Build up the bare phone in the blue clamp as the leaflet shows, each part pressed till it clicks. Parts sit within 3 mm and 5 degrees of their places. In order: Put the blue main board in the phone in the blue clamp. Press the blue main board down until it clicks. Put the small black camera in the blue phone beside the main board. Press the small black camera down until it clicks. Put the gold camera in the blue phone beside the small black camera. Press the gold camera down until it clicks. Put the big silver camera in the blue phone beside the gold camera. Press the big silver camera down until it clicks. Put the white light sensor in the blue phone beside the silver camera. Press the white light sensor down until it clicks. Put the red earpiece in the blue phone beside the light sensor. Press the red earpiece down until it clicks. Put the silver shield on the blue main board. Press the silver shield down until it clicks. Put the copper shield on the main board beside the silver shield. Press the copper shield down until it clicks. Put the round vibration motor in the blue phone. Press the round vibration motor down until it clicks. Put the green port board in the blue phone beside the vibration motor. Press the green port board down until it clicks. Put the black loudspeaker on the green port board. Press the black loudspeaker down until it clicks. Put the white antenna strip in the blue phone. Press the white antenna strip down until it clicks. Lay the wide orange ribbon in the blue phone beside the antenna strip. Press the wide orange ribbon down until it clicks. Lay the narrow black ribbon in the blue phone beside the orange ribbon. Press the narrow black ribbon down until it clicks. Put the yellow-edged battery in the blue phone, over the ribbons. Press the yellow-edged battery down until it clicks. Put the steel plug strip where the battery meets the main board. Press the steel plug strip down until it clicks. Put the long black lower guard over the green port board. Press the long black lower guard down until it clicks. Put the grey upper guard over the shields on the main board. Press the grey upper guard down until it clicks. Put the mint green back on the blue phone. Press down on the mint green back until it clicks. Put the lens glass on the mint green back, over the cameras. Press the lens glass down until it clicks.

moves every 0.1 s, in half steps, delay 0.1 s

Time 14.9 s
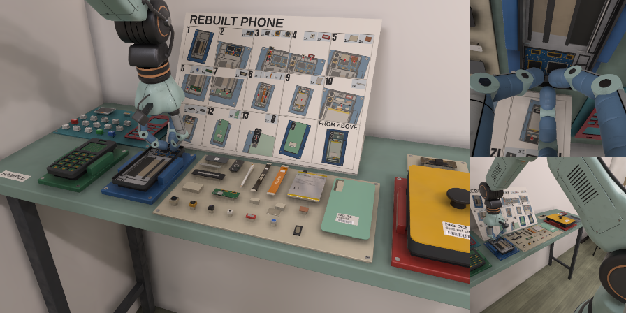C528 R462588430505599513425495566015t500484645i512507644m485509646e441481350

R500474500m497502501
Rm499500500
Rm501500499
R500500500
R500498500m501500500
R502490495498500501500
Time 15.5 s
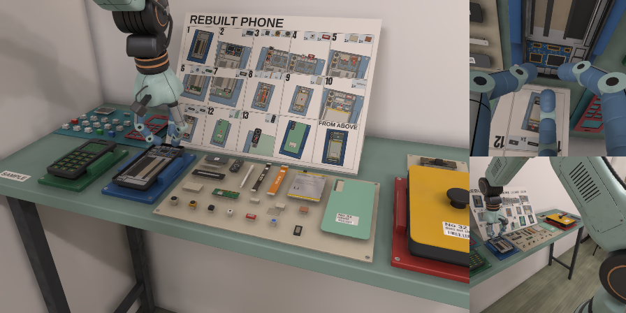C528 R462584430505599513425495566025t500479647i518510646m482510646e441479349

R505480488495500503500
R510478477488500504500
R512484467485500506500
R512490467485500506500
R510494475488500504500
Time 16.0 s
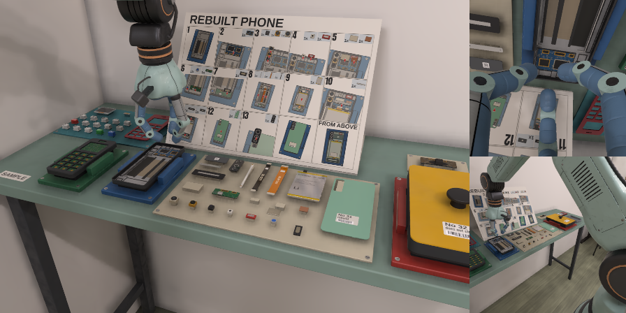C528 R464580425502600506425498566025t500479647i518510646m482510647e442478347

R505496488492500502500
hold
R500502500
hold
hold
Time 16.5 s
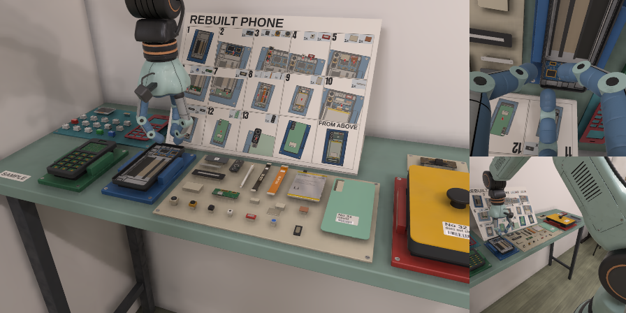C528 R465579422500600500425500566025t500479647i518510646m482510647e443478347

Rt500493503i507504503m493503503
Rt500475506i522513506m478513506
Rt500457504i537521505m465520504
Rt500451498i542524498m457525498
Rt500466495i531518495m468518495
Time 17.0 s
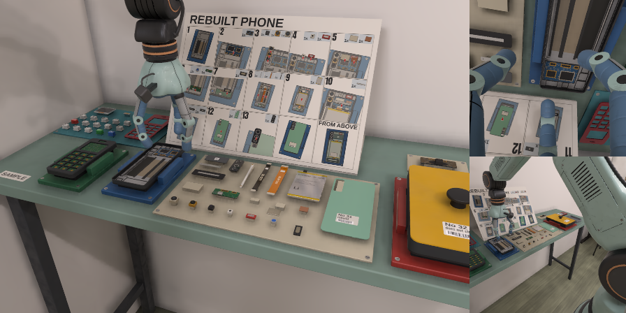C528 R465579421500600500425500566088t500446653i545526653m457525653e443478347

Rt500481495i520512494m479512494
hold
hold
Rt500498499
Rt500503500i496498500m504498500
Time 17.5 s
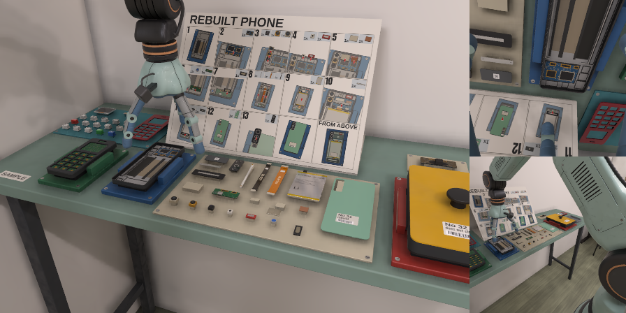C528 R465579421500600500425500566142t500419647i571541647m429541647e443478347

R503500496t500513500i490494500m511494500
R506500490i490494500
R508500485500502500500t500509499i491495499m509494499
R510502481t500505499i491495499m510494499
R513502477500502500500t500505500i490494500m510494500
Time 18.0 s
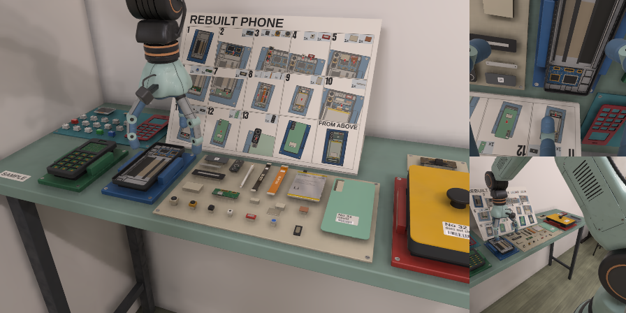C528 R466579419500600500426500567119t500432647i558534647m442533646e443477346

R516502474500504500500t500505500i490494500m511494500
R519502468500504500500t500507500i489494500m511494500
R519504463500504500500t500508500i490494500m511494500
R522504459500504500500t500508500i490494499m511494497
R524504459500504500500t500508500i490494494m510494493
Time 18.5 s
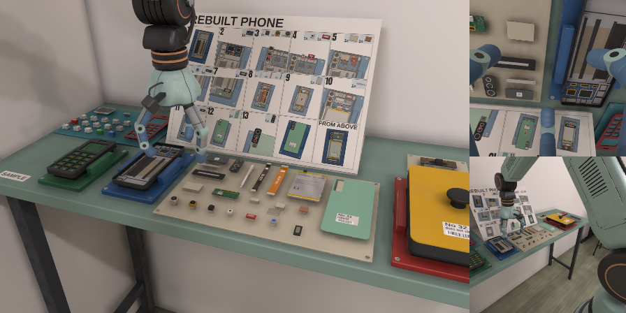C528 R471580411500600500428500569088t500442647i543525646m458524646e444474341

R525502458500506500500t500509500i490494491m512493488
R524502456t500509500i488493488m511494489
R524504456500504500500t500512495i490494491m510494493
R523504457499506498500t500512491i490494495m509495497
R522504459499506498500t500512488i492495498m511493499
